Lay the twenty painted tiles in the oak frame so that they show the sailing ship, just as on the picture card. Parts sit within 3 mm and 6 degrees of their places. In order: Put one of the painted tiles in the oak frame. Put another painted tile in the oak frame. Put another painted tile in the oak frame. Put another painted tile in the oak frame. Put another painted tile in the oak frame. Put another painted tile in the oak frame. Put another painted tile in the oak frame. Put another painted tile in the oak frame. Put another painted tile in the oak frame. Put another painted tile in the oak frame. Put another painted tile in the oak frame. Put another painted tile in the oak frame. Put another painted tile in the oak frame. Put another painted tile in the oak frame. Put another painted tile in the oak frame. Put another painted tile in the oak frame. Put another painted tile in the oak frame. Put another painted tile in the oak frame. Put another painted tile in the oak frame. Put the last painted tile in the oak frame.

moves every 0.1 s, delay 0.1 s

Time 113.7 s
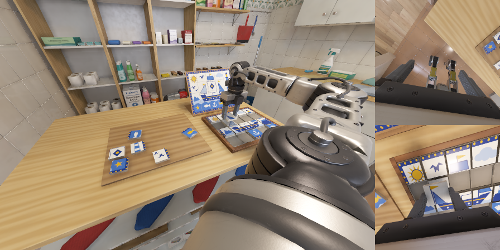C536 R555587384500600500593500537054e589538321 L411542251500600500562500579110e399500181 E448536

R553507522e500500502
R544510519e496500505
R531508514e496500506
R520506509e496500505
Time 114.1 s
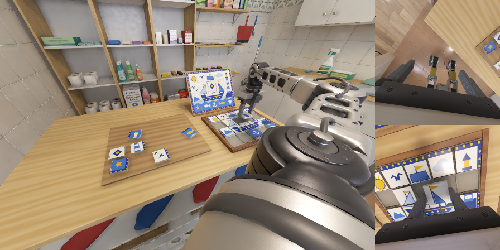C536 R577590393499600500593501537054e589538321 L411542251500600500562500579110e399500181 E448536

R509503505e497500503
R502501502e499500501
Re500500500
hold
hold
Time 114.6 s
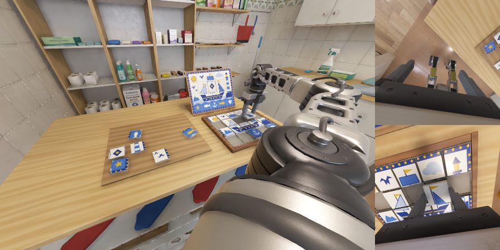C536 R581591395500600500593500537054e587538323 L411542251500600500562500579110e399500181 E448536

R501505500
R502510501500499500500
R501510501
R500507500
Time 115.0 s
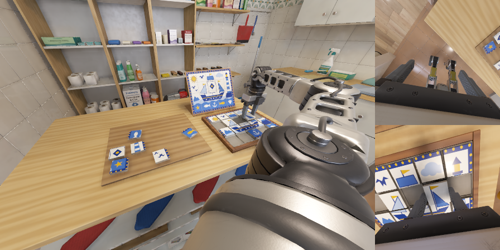C536 R581594395500600500592500538054e587538323 L411542251500600500562500579110e399500181 E448536

R500505500
R500503500500500500512
hold
hold
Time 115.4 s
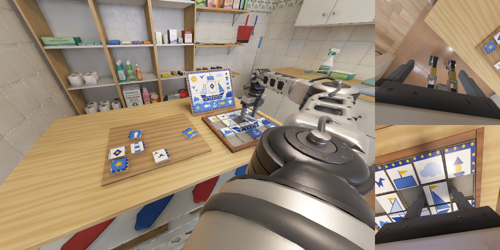C536 R581596395500600500592500538066e587538323 L411542251500600500562500579110e399500181 E448536

R500495500
R498489499
R492486496
R484485493
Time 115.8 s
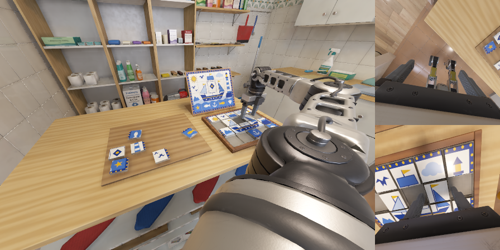C536 R580593395500600500592500538066e587537323 L411542251500600500562500579110e399500181 E448536

R471486489
R460489484e504503496 Le499500500
R449494480500501500500
R442498477
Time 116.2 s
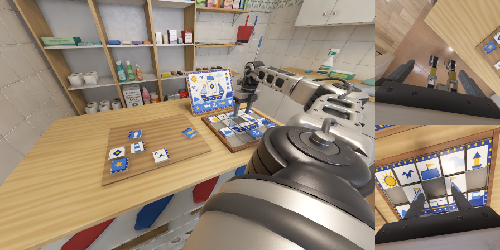C536 R566587389500600501592500538066e589538321 L411542251500600500562500579110e399501182 E448536

R439500475
R438500475
R438500475499501500500
R438500475
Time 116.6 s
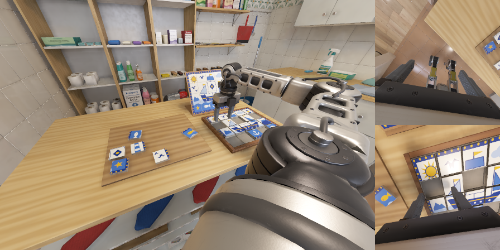C536 R539587378501600501593499537066e587538323 L411542251500600500562500579110e399501182 E448536

R438501475
R439501475
R439500475500501501500
R439500475
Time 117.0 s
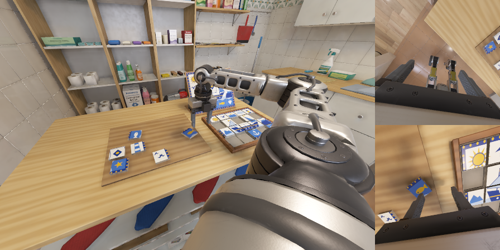C536 R512587366501600500593499537066e577537332 L411542251500600500562500579110e399501181 E448536

R439500475e457497524 Le500500500
R439500475
R439499475
R439500475
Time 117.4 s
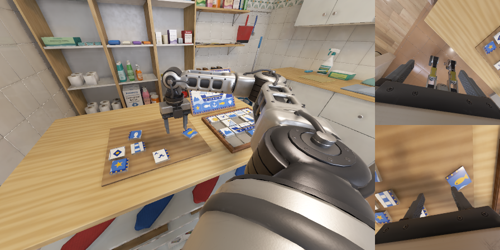C536 R484587355501600500593499536066e558536343 L411542251500600500562500579110e399501182 E448536

R439500475500501500500
R439501475
R439504475e439497499
R440507476500500501500
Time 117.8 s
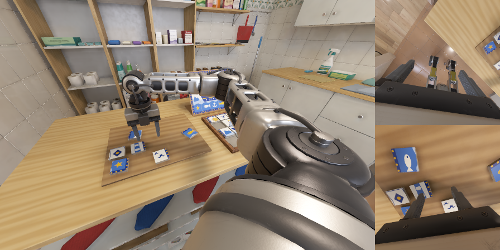C536 R457588344501600500594499535066e532536347 L411542251500600500562500579110e399501181 E448536

R447509479
R456510482500501501500
R468509487
R478506491
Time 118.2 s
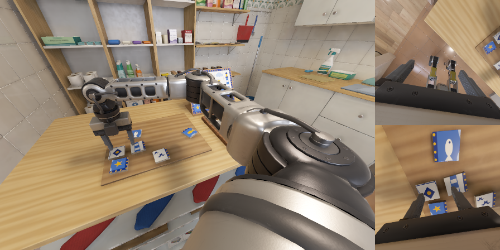C536 R435591335501600500594499534066e508536344 L411541251500600500562500579110e399500182 E448536

R489503496
hold
hold
hold
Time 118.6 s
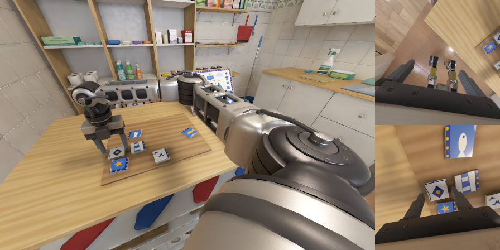C536 R431592333500600500594500534066e502537341 L411541251500600500562500579110e399500182 E448536

hold
R500506500500499500500
R500512500500498500500
R500511500
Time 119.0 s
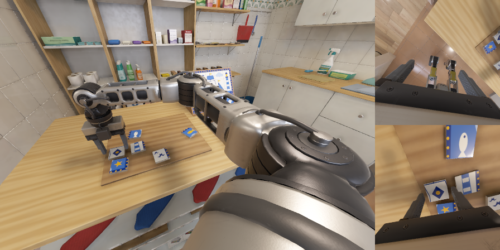C536 R431594333500600500594500535066e503537341 L411541251500600500562500579110e399500182 E448536

R499506500
hold
R500500500500500500479
hold
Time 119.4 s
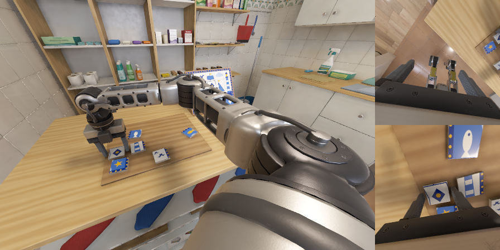C536 R431596333500600500593500536061e502539341 L411541251500600500562500579110e399500182 E448536

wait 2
R500499500
R500495500
R502489500
R508485503
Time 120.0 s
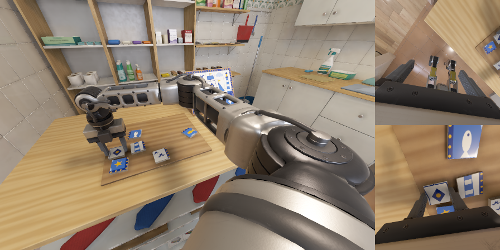C536 R431595333500600500593500536054e502538341 L411541251500600500562500579110e399500182 E448536

R516484507
R529485513
R540486517
R551491521
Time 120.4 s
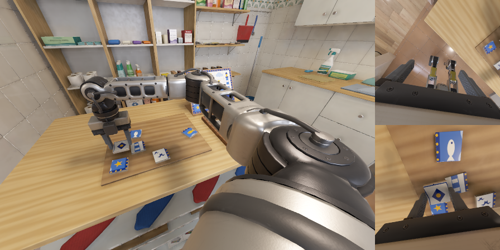C536 R438589337500600500593500536054e510535344 L411541251500600500562500579110e399500182 E448536

R558496523
R561499525499499500500
R561500525
R561500525e557500492
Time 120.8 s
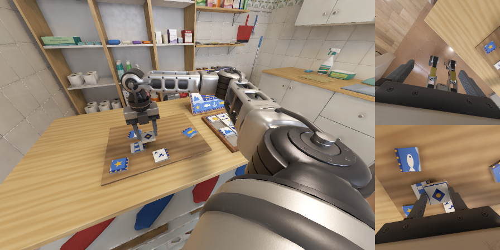C536 R463586347499600500593501536054e535536347 L411541251500600500562500579110e399500181 E448536

R561500525e555499487
R561500525e552500483
R561500525500499499500
R561500526
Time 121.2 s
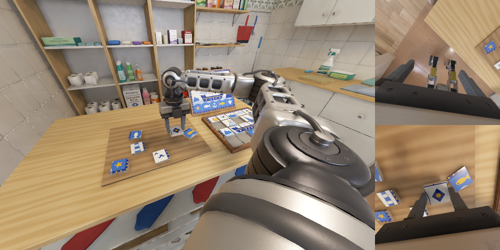C536 R490587358499600500593501537054e561537342 L411543251500600500562500579110e399501181 E448536

R561500526
R561500525
R561500525
R561499526e525502479
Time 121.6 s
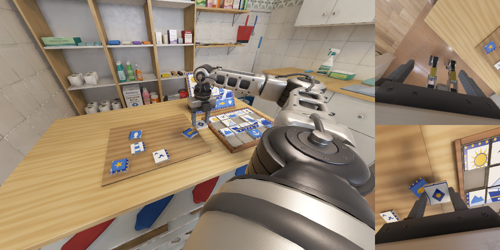C536 R518587369500600499593500537054e579537331 L411543251500600500562500579110e399501181 E448536

R560499526e520503482
R560500525501499500500e515502485
R559501524e511501489
R553504522e506501494
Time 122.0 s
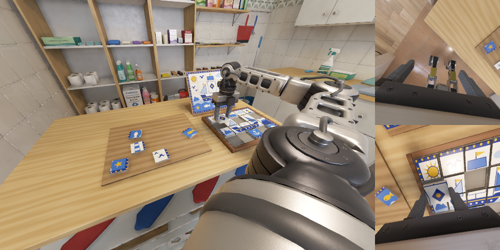C536 R545587381500600500593501538054e587538323 L411542251500600500562500579110e399501181 E448536

R544507519e503500498
R532507514500499499500e500500500
R521506509e500500501
R510503504e500500500
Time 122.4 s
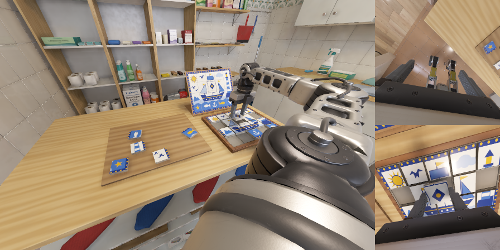C536 R565589389500600500592501538054e589538321 L411542251500600500562500579110e399501181 E448536

Re500500500
hold
hold
hold
R499505499500501500500
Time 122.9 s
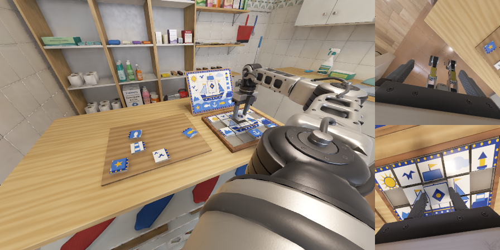C536 R567590390500600500592500539054e589538321 L411542251500600500562500579110e399501181 E448536

R500509498
R500509498
R500507499
R500504500
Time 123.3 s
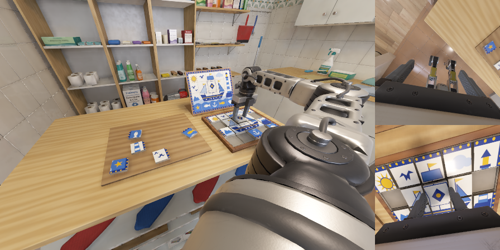C536 R567593389500600500593500538054e589538321 L411542251500600500562500579110e399501181 E448536

R500503500500500500510
R499502500500500500507
R499499500
R500495500
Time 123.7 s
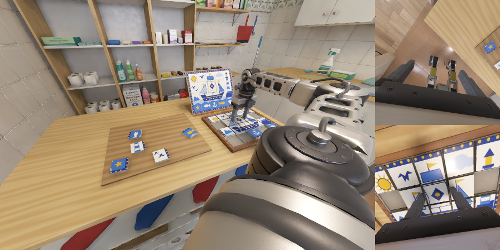C536 R567594389500600500593500538061e589538321 L411542251500600500562500579110e399501182 E448536

R499490500500499500505
R494486498500495500500
R486485495500489500500
R477489491500481500500
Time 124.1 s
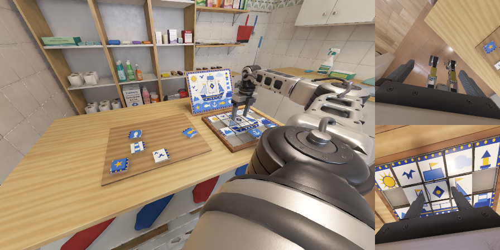C536 R566590389500600500591500541066e589537321 L411542251500600500562500579110e399501182 E448536

R469493488500474500500
R460496485500467500500
R454499483500462500500e494503507 Le499500500
R452500482500461500500
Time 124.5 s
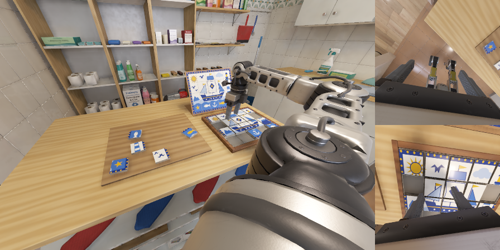C536 R553587384500600500569499573066e589537321 L411542251500600500562500579110e399501182 E448536

R451500482499460501500
R452501481499460500500
R451501481500460500500
R451505482500460501500
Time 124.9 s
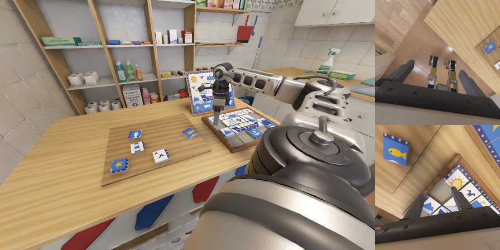C536 R531587375501600500514500599066e584538327 L411542251500600500562500579110e398501182 E448536

R453509482499461501500
R459510484499465500500
R465509487500471500500
R474507490500479500500
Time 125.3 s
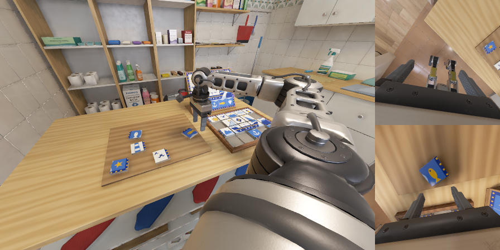C536 R511590368500600500456500590066e574537334 L411542251500600500562500579110e399501182 E448536

R483505493500486500500
R492503497
R498501500500499501500
hold
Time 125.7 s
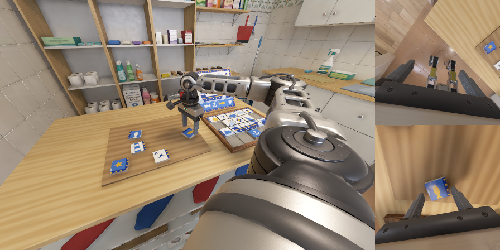C536 R502593364501600500437500577066e569538338 L411542251500600500562500579110e399501182 E448536

hold
hold
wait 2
R501500500
hold
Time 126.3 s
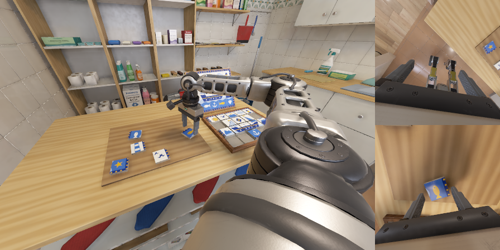C536 R502593365500600500437500578066e569538338 L411542251500600500562500579110e398501182 E448536

hold
hold
R500501500500494500500
R499503499500489500500
R499507499500492500500
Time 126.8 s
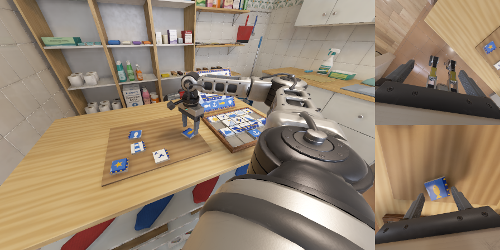C536 R503593365500600500434500575066e569538337 L411542251500600500562500579110e398501182 E448536

R500510500
R500509500500499500500
R500506500
hold
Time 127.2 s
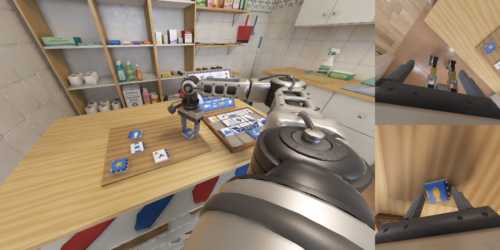C536 R502596364500600500429500570066e569538337 L411542251500600500562500579110e398501182 E448536

R500501500500500500479
R500500500
hold
hold
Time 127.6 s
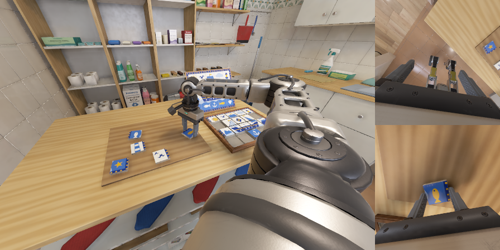C536 R502597364500600500428500570054e569538338 L411542251500600500562500579110e398501182 E448536

R500499501
R500495500
R501489500500501500500
R505486500500506500500
R511484500500513500500
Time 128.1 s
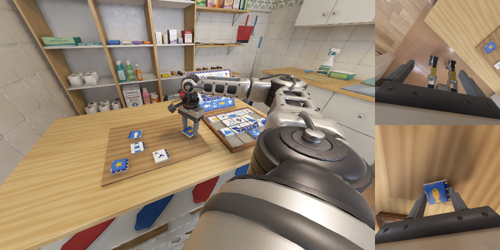C536 R503594364500600500430500571054e569538337 L411542251500600500562500579110e399501182 E448536

R519484501500521500500
R526485501500529500500
R533490501500538500500
R538496501500543500500e525502480 Le500499500
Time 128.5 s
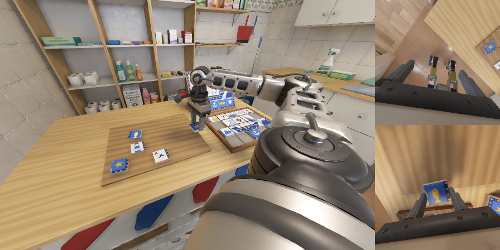C536 R512587365500600500461499592054e576537333 L411542251500600500562500579110e398501182 E448536

R541500501500545500500
R541500501500546500500
R541500501499546499500
R540500501499546499500
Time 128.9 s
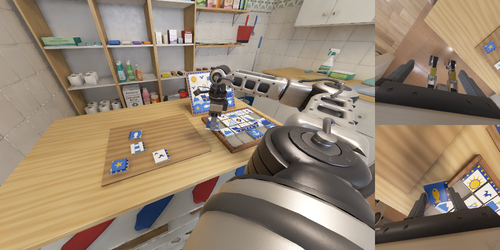C536 R530587365500600500529500596054e587538323 L411542251500600500562500579110e398501182 E448536

R540500502500546500500e517504476
R540500502501546500500
R540500501500546499500
R540500501500545499500e512501479
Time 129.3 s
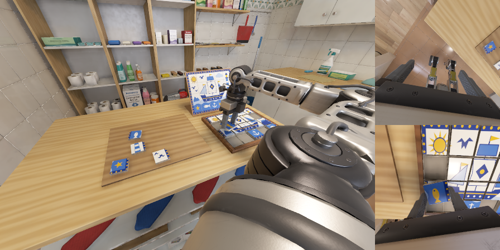C536 R548587366500600500585500553054e595539313 L411542251500600500562500579110e398501181 E448536

R540499501500545500500e510503481
R540499501500546500500e510502480
R540500501500546500500e508499483
R540500502500546500500e506499486
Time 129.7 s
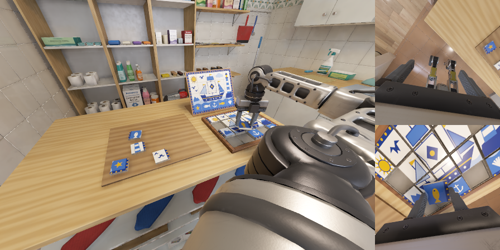C536 R566587366500600500599500485054e600539304 L411542251500600500562500579110e398501181 E448536

R540502502500546499500e505501487
R540504501500544499500e504502489
R535505501500539500500e503503491
R529506501500533500500
